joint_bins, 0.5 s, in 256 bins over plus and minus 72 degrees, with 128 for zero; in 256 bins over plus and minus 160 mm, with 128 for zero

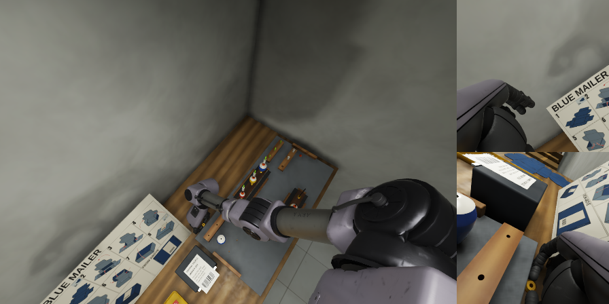R joints 23 -3 36 37 -67 -96, 400 -136 -3, -16 -1 -99, 12 99 -3, 4, tips 16 32 108, 22 59 109, 5 44 74, -11 40 66, -27 38 60. L joints 3 26 131 21 -94 17, 450 340 395, 0 0 -100, -100 0 0, 96, tips 15 12 123, 26 -105 124, 5 -106 125, -16 -106 122, -40 -102 103. Torso joints 751. Base. Head -54 60. Camera 199 -54 987, 29 -40 -87, -81 -58 0

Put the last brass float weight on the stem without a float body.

128 128 128 128 128 128 6 128 130 128 128 126 127 128 128 125 128 129 125 128 129 125 128 128 128 128 128 128 255 128 128 128 128 128 128 128 128 128 128 128 128 128 128 128 128 128 128 128 128 128
